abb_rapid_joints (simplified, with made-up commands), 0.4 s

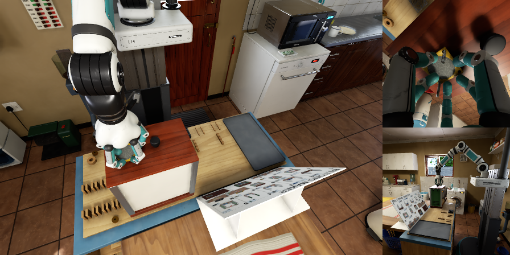R joints 14 39 91 -2 51 -13, 623 -151 318, -3 -2 -100, 100 0 -3, 48, tips 0 -36 147, 28 -8 144, 13 26 144, -16 26 145, -21 -7 141. Torso joints 987. Base. Camera 940 -98 757, -60 25 -76, 35 94 4
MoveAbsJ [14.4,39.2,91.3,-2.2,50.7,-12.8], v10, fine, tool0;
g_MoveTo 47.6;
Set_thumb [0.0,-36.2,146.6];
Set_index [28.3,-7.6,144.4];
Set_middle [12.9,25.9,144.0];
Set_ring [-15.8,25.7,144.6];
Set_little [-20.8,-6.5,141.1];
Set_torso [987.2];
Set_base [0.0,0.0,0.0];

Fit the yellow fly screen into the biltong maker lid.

MoveAbsJ [14.4,39.1,91.3,-2.1,50.6,-12.8], v10, fine, tool0;
g_MoveTo 72.7;
Set_thumb [0.0,-45.0,146.2];
Set_index [41.4,-13.6,146.3];
Set_middle [26.3,36.5,146.2];
Set_ring [-26.7,36.4,146.4];
Set_little [-41.7,-13.3,146.0];
